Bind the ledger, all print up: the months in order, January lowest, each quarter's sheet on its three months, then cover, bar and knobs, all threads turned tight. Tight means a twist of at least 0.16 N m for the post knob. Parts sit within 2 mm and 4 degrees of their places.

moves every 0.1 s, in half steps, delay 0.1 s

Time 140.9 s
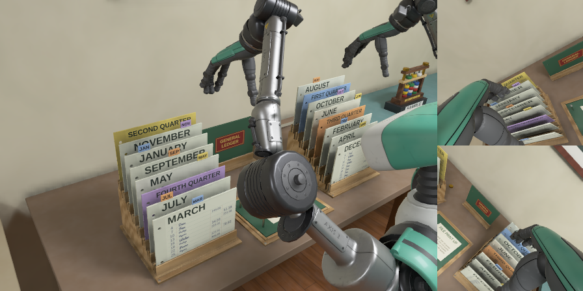C529 R607577509500600500427499568096t515488623i521606624m504606625r487607622l472604602e675595504 L511577451500600499573500432096t515512623i521394624m504394625r487393622l472396602e524583369

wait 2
Ri501500500r500489501l500498501
Ri502500500m501500500r500458494l502476507
Ri502500500m502500500r502437467l506446496
Rm502500500r503450448l507439468
Rl505462455
Rl501489465
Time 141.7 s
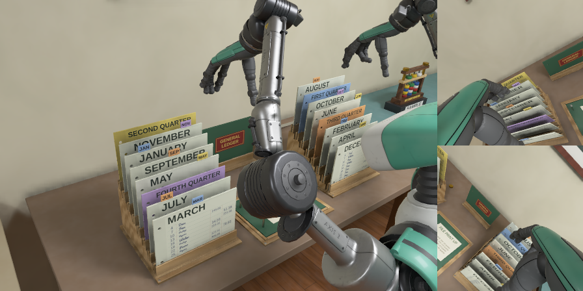C529 R607577509500600500427499568096t515488623i523605624m506606625r489543590l477549597e675595504 L511577451500600499573500432096t515512623i521394624m504394625r487393622l472396602e524583369

Rl500500486
Rr500501495l501500495
R501494498l501501497 L501494498
R504482495l500501497e504484495 L504480495e493500512
R506466495502500501500r500500499l500501499e506468495 L506464495502500501500e488492519
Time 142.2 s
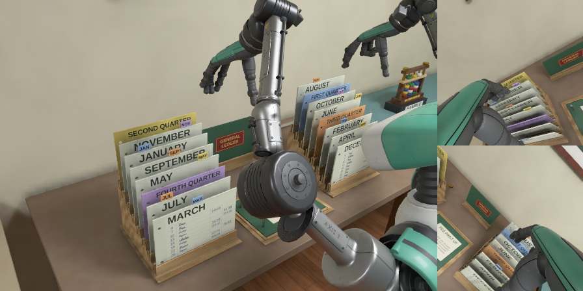C529 R607577509500600500427500568096t515488623i523606624m506606625r490540567l479538561e675595504 L511577451500600499573500432096t515512623i521394624m504394625r487393622l472396602e524583369

R506450495e506454495 L505450494e493478520
R504444495e499450494 L504442495e503468520
R502444497e495452496 L501444498e507466520
R498450499500500500500e495454496 L499450502499500502500e508464516
R498456503e501456496 L499456502e507464510
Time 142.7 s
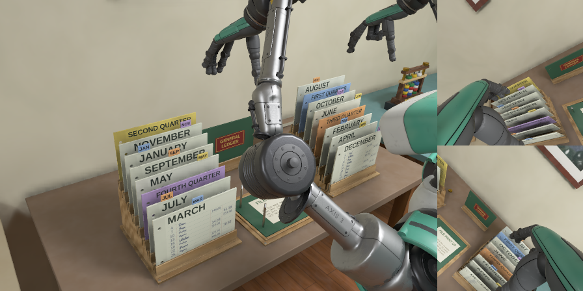C529 R608566507499600501427498568096t515488623i523606624m506606625r490540566l479539560e675584502 L513565450499600500573501432096t515512623i521394624m504394625r487393622l472396602e524577374

R499460502e502458497 L500460500e507466508
R500456500e501458496 L500456500e508464509
R498456499e501458496 L499456502e510464507
R499458502e501458496 L497458500e508464509
R498460503e501460496 L497462500e507466508
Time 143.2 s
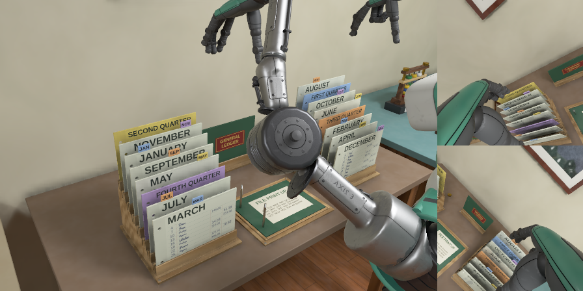C529 R608554508499600501427499568096t515488623i523606624m506606625r490540566l479539560e675573501 L513553450499600500573501432096t515512623i521394624m504394625r487393622l472396602e526567376

R496462502e500460497 L498462503e508468509
R497462500e500462497 L498464503e508470513
R498468503498500499500e502464497 L496470502498500499500e505476514
R498480503e506472499 L496482502e502486514
L496494502e500498510
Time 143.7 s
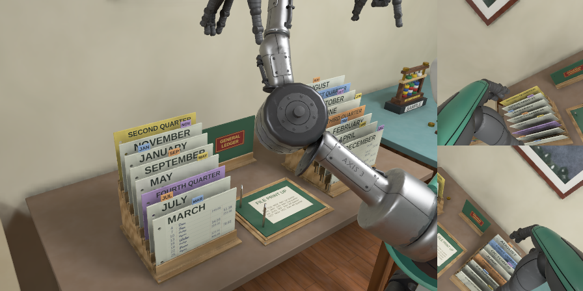C529 R607543508499600501427499568096t515488623i523606624m506606625r490540566l479539560e675562500 L512543451499600500573501431096t515512623i521394624m504394625r487393622l472396602e528559379

R499500502 L498502503
hold
hold
R501496498
B500501500
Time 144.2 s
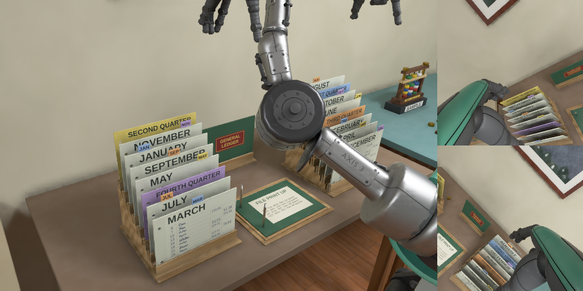C529 R606543509500600500427500568096t515488623i523606624m506606625r490540566l479539560e675561500 L511542452499600499573500431096t515512623i521394624m504394625r487393622l472396602e528559380

B503510499
B509524499
B514539498
B516547497
B516548497
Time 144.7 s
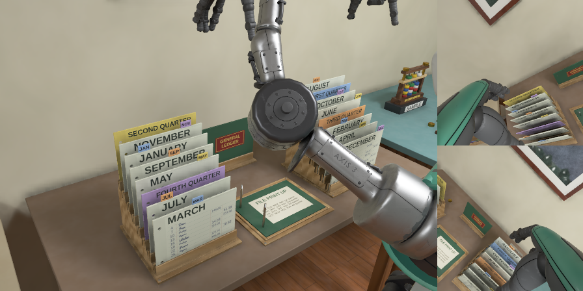C529 R601543506499600500427499569096t515488623i523606624m506606625r490540566l479539560e668561496 L506541449498600499573500431096t515512623i521394624m504394625r487393622l472396602e520559377

B515541498
B510528498
B504513499
hold
hold
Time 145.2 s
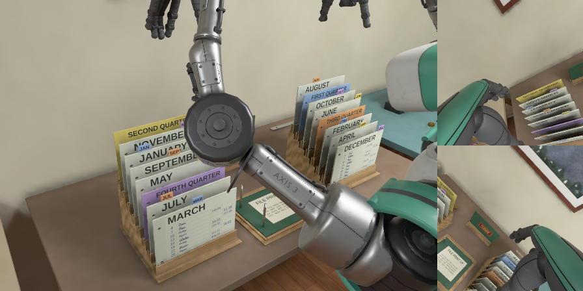C529 R582542495500600501428500569096t515488623i523606624m506606625r490540566l479539560e652561487 L486543439500600500572500431096t515512623i521394624m504394625r487393622l472396602e504559369

hold
hold
hold
hold
hold
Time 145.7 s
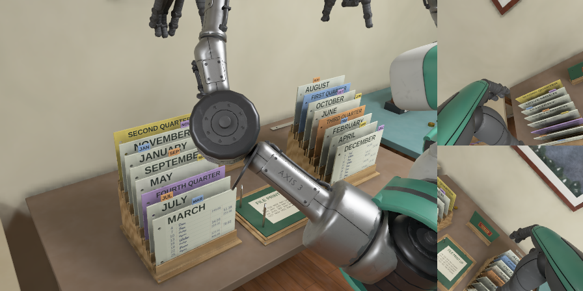C529 R583542496500600500428500569096t515488623i523606624m506606625r490540566l479539560e652561487 L487542439499600499572500431096t515512623i521394624m504394625r487393622l472396602e504559369

hold
E497510
E489534
E481564
L498500499 E475583
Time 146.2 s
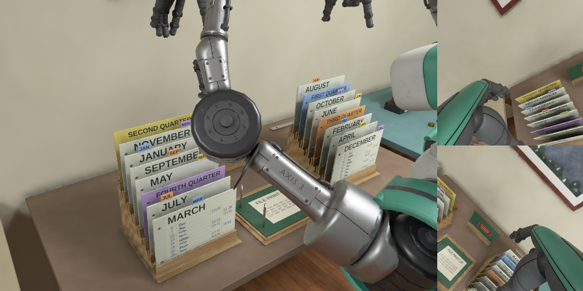C529 R583542496499600500428499569096t515488623i523606624m506606625r490540566l479539560e652561487 L488542440499600499572500431096t515512623i521394624m504394625r487393622l472396602e504559369

E476580
E483555
hold
hold
hold
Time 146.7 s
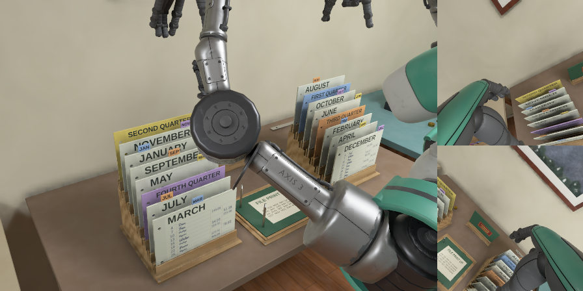C529 R583542496500600500428499569096t515488623i523606624m506606625r490540566l479539560e652561487 L487542440499600499572500431096t515512623i521394624m504394625r487393622l472396602e504559369

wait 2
R500500500
Rt500503501i500494501m500497500 Lt500498501i500502501m500503500r500503500l500502501
R497504498492504502500t500508501i500489501m500492500e505498498 L501504503500506504500t500492501i500508501m500508500r500509500l500506503
R490510497481510505500t500512501i501486501m500488500e512496495 L503508506501512510500t500489501i500511501m500512500r500512500l500508504
R484516496469518510500t500512500i501488500m500488500e515496494 L504514509501518514500t500488500i500513500m500512500r500512500e486514483
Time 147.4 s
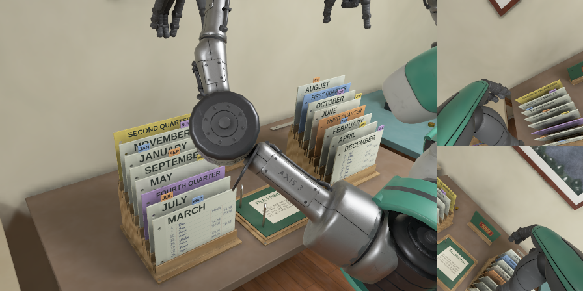C529 R583543496499600497429501570090t515494624i523596626m506601625r490540566l479539560e652561487 L487543440497600499570502429091t515507624i521401626m504399625r488400622l472400604e503559368

R477522496461524512500t500511500i500489500m500488500e510502499 L505518512504524518500t500488500i500511500m500512500r500512500l500505502
R473526494454528513500t500512500i500489500m500488500 L506524515503530523500t500487500i500511500m500512500r500512500l501507503
R470528492450530511500t500514500i500488500m500488500 L505528516504534525500t500486500i500512500m500512500r500512500l501512503
R470530492448532510500t500512500i500488500m500488500 L506530517503534527500t500488500i500511500m500512500r500512500l500515502
R470528492448534507500t500511500i500488500m500488500 L506530517503534527500t500490500i500511500m500511500r500511500l500513500
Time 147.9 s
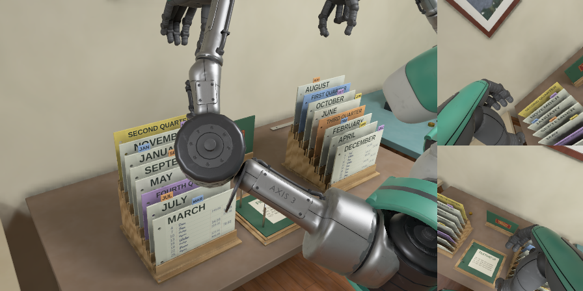C529 R576549493484591462445524580051t515513624i524577626m506581625r490540566l479539560e654562487 L488549444479598505549515414052t515486624i521420626m504419625r488419622l473414610e499566364

R471526491447534505500t500509500i500487500m500488500 L507530516503532527500t500498500i500502500m500501500r500505500l500507499
R472524489446534502500t500509500i500488500m500488500 L508532514505532528500t501488498i500507499m500503499r500504500l500505500
R473522487445534499500t500510500i500494500m500489500 L510532515504532530500t500499500i500502500m500503500
R473520487446534497500t500510500i500497500m500495500 L509534517504532530500t500498500i500503500m500502500
R473518487446532495500t500504500m500496500 L509534517504530530500t500488497i500508498m500505499
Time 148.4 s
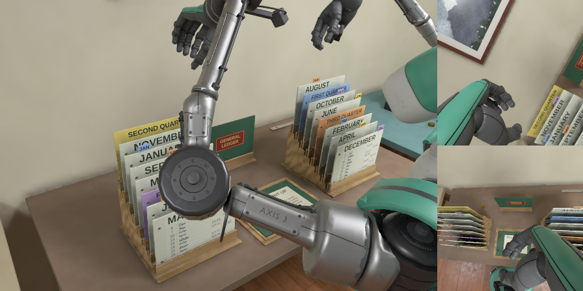C529 R567555489465564432468561573019t515528625i524561626m506563626r490540566l479539560e652567489 L489556449457589517517527405033t516476624i521429625m504427625r488428622l472426609e494576358

R472518489447532493500t500504500 L510536515504530530500t500498500i500502500m500501500
R473518487446532490500t500504499i499497499m500496499r500500499l500500499 L512536516505530532500t499503501i500498501
R473516487446532490500t500502500i500499500m500499500r500499500e503508502 L512538516505528532500i500495501
R473512487447532489500r500499500e503510502 L512538516505526532500
R473510487447532489500i500501500m500501500r500500501 L513538514505524532500t500502500
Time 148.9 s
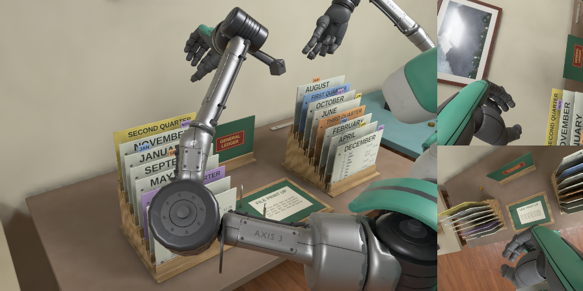C529 R560558485449534421489588545010t515534624i523559625m506559625r490540566l479539559e652571491 L491564453442575533487531406032t515476624i521430626m504429625r488429622l473426609e491586352

R474510485446530486500l500500501 L515536515505524532500
R474510485446530486500r500501500 L515540515505524532500
R471508486446530486500 L516540516505522535500
R471506486446530486500 L516540516505520535500
R471506486445528483500 L518540517505520535500e500522475
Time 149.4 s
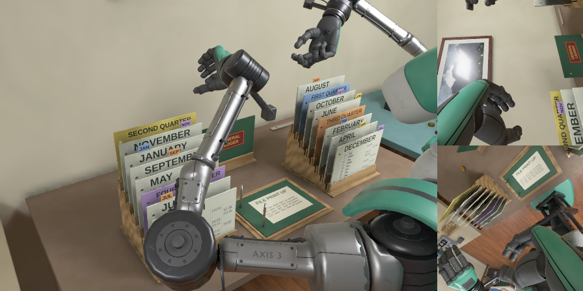C529 R552559482429504429507600499012t515533625i523560625m506560625r490540566l479539560e652575492 L494574458431554549459526413034t515478624i521429625m504429625r488429622l473426609e490594345

R473504487445528483500 L517540514505518535500
R470504488445528483500 L520540513505518535500
R468504487447528484500 L520542513505516535500
R468504487447526484500 L521542516505514537500
R468502487445526483500 L522540514506514538500
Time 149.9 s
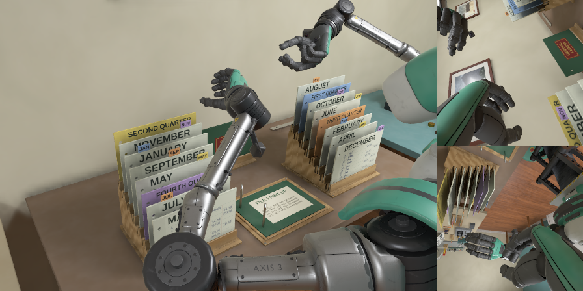C529 R542560479412486455514583446012t515533625i523560625m506560625r490541566l479539560e653579492 L499584463427525564437512423034t515478624i521429625m504429625r488429622l473426609e490601340

R467502489445526483500 L523540513506512538500
R466502488446526481500 L525540512505510537500
R466504488446526481500 L525540512505508537500
R464504487445526483500 L527542513505508537500
R463506488445526483500 L528542511504506539500
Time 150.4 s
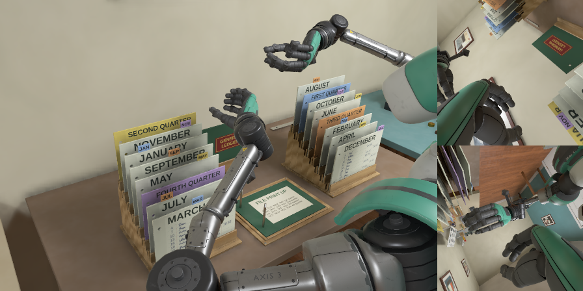C529 R533560477402486484508545411012t515533625i523560625m506560625r490541566l479539560e654581493 L506593467429498571429493429034t515478624i521429625m504429625r488429622l473426609e492608339

R462508490445526483500 L531540510504504539500
R460510489444526485500 L533538507504502539500
R459512491444526485500e494494503 L536540506505500537500
R459514491444526485500 L537538504503498536500
R458516493446526486500 L537538503502496538500
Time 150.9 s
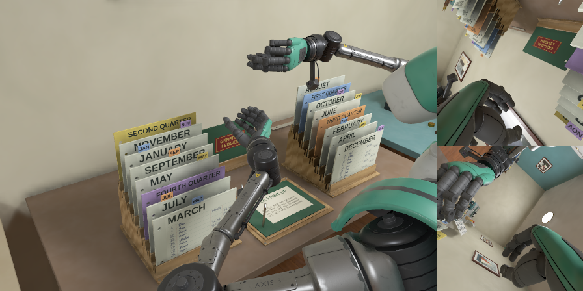C529 R523563476400498509491501400012t515533625i523560625m506560625r490541566l479539560e653582493 L513602469436474572433474431034t515478624i521429625m504429625r488429622l473426609e494618341

R457518490445526488500 L538536501502496538500
R457520492444526489500 L541538500502494538500
R457520492444526489500 L543536497503492536500
R455524491444526489500 L544536495501490535500e516526520
R455526491446528490500 L546534496501490535500
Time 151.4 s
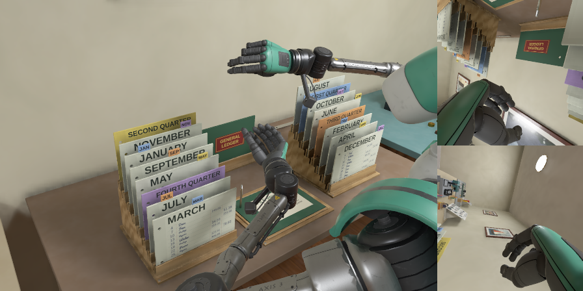C529 R511569475406522528465452420012t515533625i523560625m506560625r490541566l479539560e647581494 L525611469445451568450454426034t515478624i521429625m504429625r488429622l472426609e498627345

R455530491446530490500 L545532498500488537500
R455530491449532489500e442514502 L546534496498486536500
R455530491449534489500e438514500 L546532496499486534500
R456532489449536489500 L546532496499486534500
R457528487450536490500 L545530498499484534500
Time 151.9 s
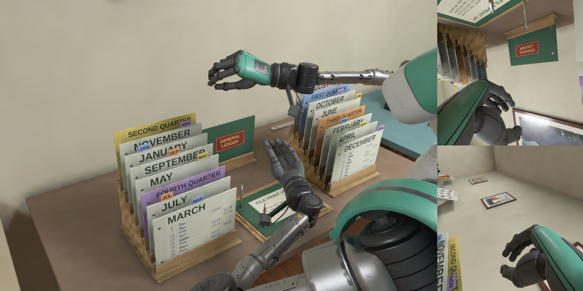C529 R501578474417544535444429458012t515533625i523560625m506560625r490541566l479539560e634582494 L536619468455437563473443422034t515478624i521429625m504429625r488429622l473426609e503634352

R457534487451536489500 L547532499498482533500
R457534487450538490500 L546530500498482533500
R458536485450538490500 L544530504495482534500
R460536485452540491500e418506470 L543530506495482534500
R463536484454540492500e421504465 L542532507496480532500e534518537
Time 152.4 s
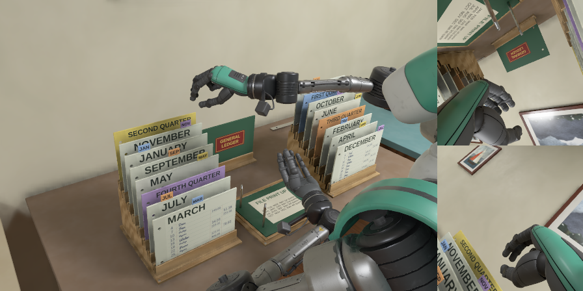C529 R489588471436569533432428518012t515533625i523560625m506560625r490541566l479539560e614585490 L549627468468425558507438422034t515478624i521429625m504429625r488429622l473426609e511641360

R463538484454542492500e422504459 L539534508496480532500
R466536483456542493500 L538528510496480532500
R469540482456542493500 L535532511496482532500
R472534484461538496500e440502455 L531528510495482529500
R477530487465534497500e454498460 L525522509495484525500
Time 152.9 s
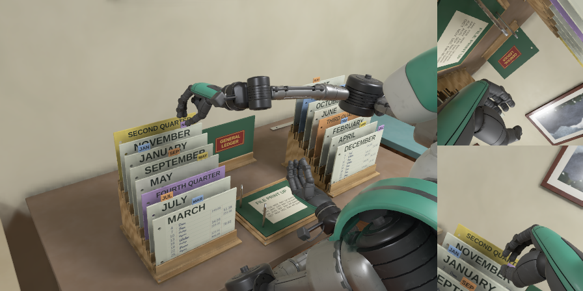C529 R481599466450584521445450567012t515533625i523560625m506560625r490541566l479539560e595587480 L559635470481419555538442428034t515478624i521429625m504429625r488429622l473426609e521645369

R484520491474526497500 L519516506496488519500
R491514492483518497500 L513510505498492512500
R496508495491510500500 L508506502499496506500
hold
hold
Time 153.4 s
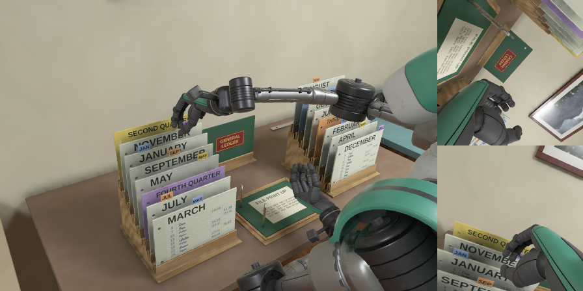C529 R478604464455588514457464583012t515533625i523560625m506560625r490541566l479539560e587588472 L563638471487418556551446433034t515478624i521429625m504429625r488429622l473426609e526647373

hold
hold
hold
R500498500
L498500499
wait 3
R495516504
R492532507
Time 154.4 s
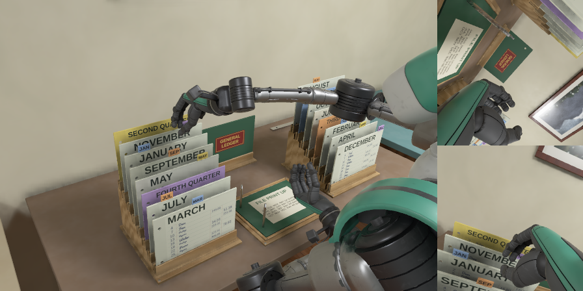C529 R478604464455588515457464583012t515533625i523560625m506560625r490541566l479539560e587588472 L563638471487418556551446433034t515478624i521429625m504429625r488429622l473426609e526647373

R491540509
R491538509
R494536506
R499532502
R500530500
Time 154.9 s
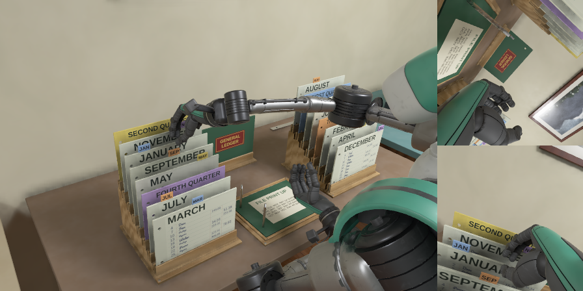C529 R476613466455588515457464583012t515533625i523560625m506560625r490541566l479539560e586593472 L563638471487418556551446433034t515478624i521429625m504429625r488429622l473426609e526647373

R500526500e502506501
R500516500
hold
hold
hold
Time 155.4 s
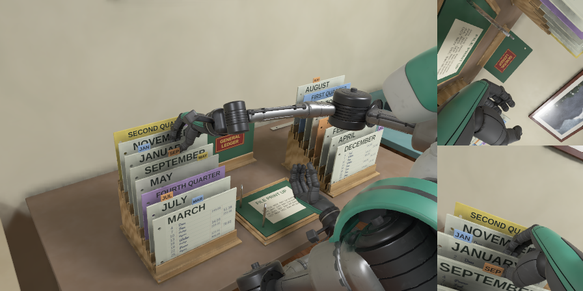C529 R476618466455588515457464583012t515533625i523560625m506560625r490541566l479539560e587594472 L563638471487418556551446433034t515478624i521429625m504429625r488429622l473426609e526647373

R500500500t500503500i500497500m500498500
Rt500506500i500495500m500495500
Ri500495500
Rt500505500i500495500m500495500
Rt500501500i500495500m501500500
Rt500507497i499497498m500497498l500500499
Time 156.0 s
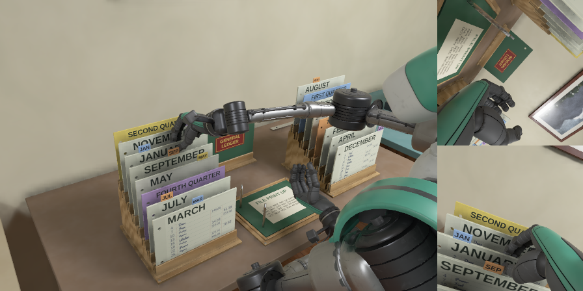C529 R476618466455588515457464583003t515538625i524555626m506556626r490541566l479539560e587594472 L563638471487418556551446433034t515478624i521429625m504429625r488429622l473426609e526647373

Rt502520492i498492496m499492495r500500497l500500498
Rt504530486i497487494m499487493l501500497
Rt504531484i497485493m499486492r500500497
Rt504530485r500500497l501501497
Rm497485492
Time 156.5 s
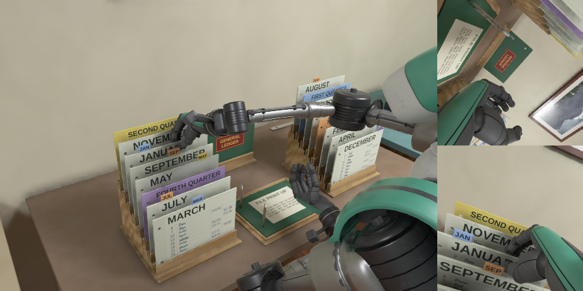C529 R476618466455588515457464583000t515541624i524554625m508555625r490541563l479539557e587594472 L563638471487418556551446433034t515478624i521429625m504429625r488429622l473426609e526647373

R500492500i495485493r500500497l500500498
R500472500r500500497l500500498
R501446503495498497500
R503420506487494490500t504529485i498484493r500501497l500501498
R514408517480492487500
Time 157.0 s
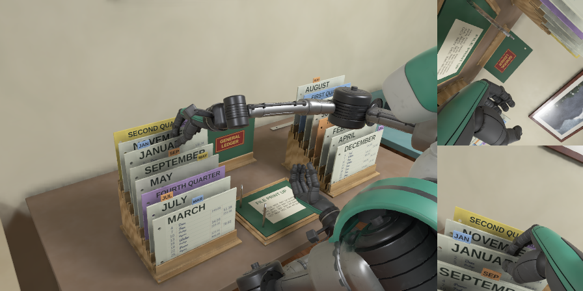C529 R476613466455589513456466583000t515541624i521554625m509555625r491540559l479540554e586592472 L563638471487418556551446433034t515478624i521429625m504429625r488429622l473426609e526647373

R540418534480492487500e526460524
R567436552484494488500r499501499l500501499e551472545
R586454564491496492500e565488555
R591464567493498496500e574500555 L502498501
R594472566495498497500t504530485i500485493r500501499l500501499e581502552
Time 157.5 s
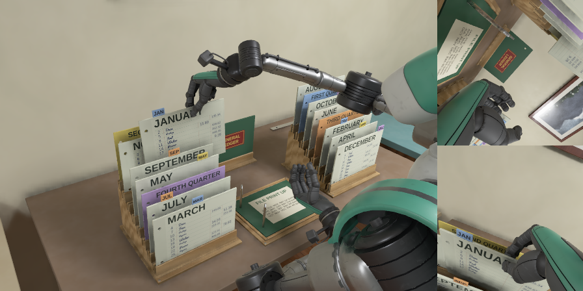C529 R488595475464593498449482584000t515540624i520554625m508553624r490542557l478541552e595585479 L563638471487418556551446433034t515478624i521429625m504429625r488429622l473426609e526648373

R593472564496498495500e578502544
R593470564496498495500e578498537
R593472564494498494500i496488495e583502533
R594470566493498496500e579498526
R592476561491498492500
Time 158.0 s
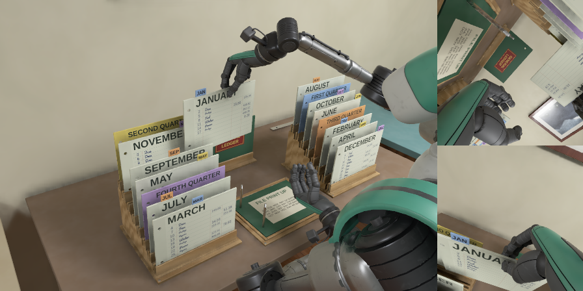C529 R512588492467594493447488584000t516540624i525553625m509553624r490543556l478542551e616585491 L563638471487418556551446433034t515478624i521429625m504429625r488429622l473426609e526647373

R590486544482498487500
R582502525474498481500
R566514505469498478500i498486494
R551522492467498477500
R543526485467498477500
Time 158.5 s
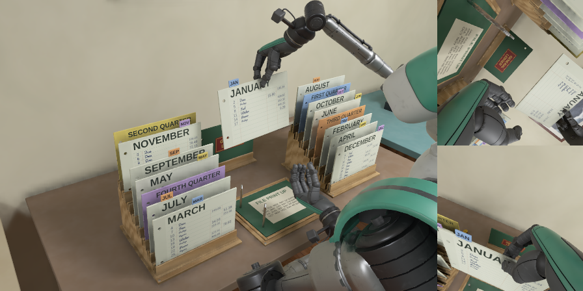C529 R534586501478595476446508583000t516540624i523553625m509553624r490543556l478542551e629586494 L563638471487418556551446433034t515478624i521429625m504429625r488429622l473426609e526647373

R543526485467500477500t504531484i497488494
R544526483465500476500
R541526484469498478500e511502501
R534520489474498481500i496490495m496486492e513494501
R525514493480500487500e513488501
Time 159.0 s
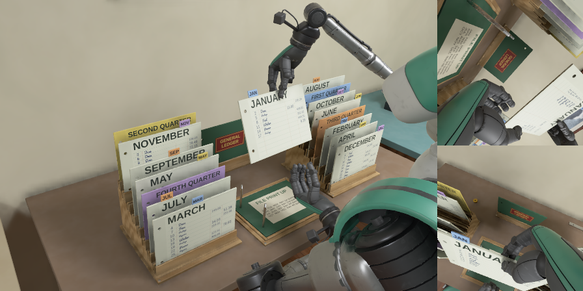C529 R545592496495587452449539577000t516540624i525552624m509553624r490543556l478542551e631588494 L563638471487418556551446433034t515478624i521429625m504429625r488429622l473426609e526647373

R512506495e504492500
Ri497488495m499489494
hold
Rm501490496
hold
